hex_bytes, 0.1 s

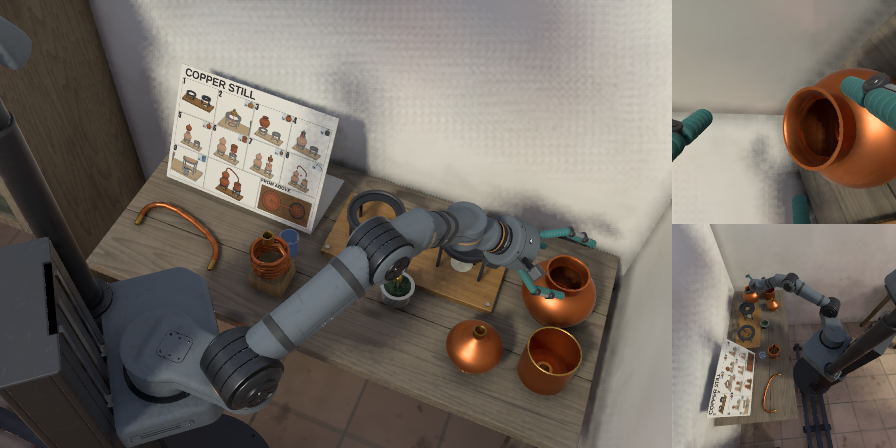R 492 1220 808, 82 56 10, -17 42 -89, 128. Base. Camera 2121, 1 80 59, 100 -1 0

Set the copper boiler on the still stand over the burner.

80180482B800800800003800800800
